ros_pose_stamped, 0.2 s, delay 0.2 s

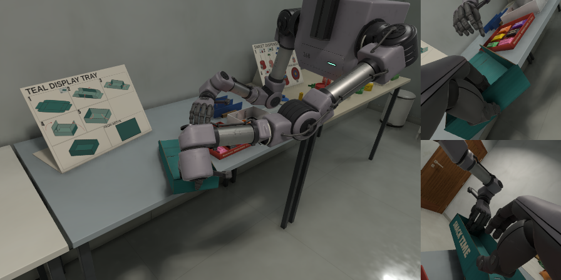R 456 -112 880, 37 56 -75, 41 62 67, 38, tips 16 20 124, 23 73 125, 5 74 125, -13 74 122, -34 74 109. L 578 107 817, -9 -20 -98, 33 92 -22, 0, tips 15 -39 124, 21 -56 126, 5 -53 125, -11 -50 122, -29 -50 109. Base. Camera 882 762 1378, -40 -77 -49, -90 43 6
right_pose: {position: {x: 0.4562, y: -0.1119, z: 0.8801}, orientation: {x: 0.268, y: 0.895, z: 0.342, w: 0.103}}
right_gripper: {position: 0.0384}
right_thumb: {thumb_x: 0.0155, thumb_y: 0.0201, thumb_z: 0.1243}
right_index: {index_x: 0.0228, index_y: 0.0732, index_z: 0.1253}
right_middle: {middle_x: 0.0050, middle_y: 0.0737, middle_z: 0.1251}
right_ring: {ring_x: -0.0131, ring_y: 0.0735, ring_z: 0.1217}
right_little: {little_x: -0.0338, little_y: 0.0745, little_z: 0.1095}
left_pose: {position: {x: 0.5780, y: 0.1069, z: 0.8167}, orientation: {x: -0.170, y: -0.979, z: 0.106, w: 0.027}}
left_gripper: {position: 0.0004}
left_thumb: {thumb_x: 0.0152, thumb_y: -0.0391, thumb_z: 0.1242}
left_index: {index_x: 0.0212, index_y: -0.0556, index_z: 0.1261}
left_middle: {middle_x: 0.0050, middle_y: -0.0534, middle_z: 0.1248}
left_ring: {ring_x: -0.0110, ring_y: -0.0503, ring_z: 0.1215}
left_little: {little_x: -0.0287, little_y: -0.0501, little_z: 0.1087}
base: {forward: 0.0000, left: 0.0000, turn_left: 0.000}

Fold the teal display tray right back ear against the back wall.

right_pose: {position: {x: 0.4576, y: -0.1120, z: 0.8570}, orientation: {x: 0.262, y: 0.897, z: 0.342, w: 0.100}}
right_gripper: {position: 0.0382}
right_thumb: {thumb_x: 0.0154, thumb_y: 0.0199, thumb_z: 0.1243}
right_index: {index_x: 0.0228, index_y: 0.0730, index_z: 0.1254}
right_middle: {middle_x: 0.0050, middle_y: 0.0733, middle_z: 0.1252}
right_ring: {ring_x: -0.0136, ring_y: 0.0739, ring_z: 0.1217}
right_little: {little_x: -0.0336, little_y: 0.0743, little_z: 0.1095}
left_pose: {position: {x: 0.5779, y: 0.1076, z: 0.8163}, orientation: {x: -0.177, y: -0.978, z: 0.103, w: 0.029}}
left_gripper: {position: 0.0001}
left_thumb: {thumb_x: 0.0193, thumb_y: -0.0742, thumb_z: 0.1061}
left_index: {index_x: 0.0192, index_y: -0.0320, index_z: 0.1150}
left_middle: {middle_x: 0.0050, middle_y: -0.0457, middle_z: 0.1207}
left_ring: {ring_x: -0.0106, ring_y: -0.0448, ring_z: 0.1189}
left_little: {little_x: -0.0316, little_y: -0.0495, little_z: 0.1085}
base: {forward: 0.0000, left: -0.0001, turn_left: 0.000}
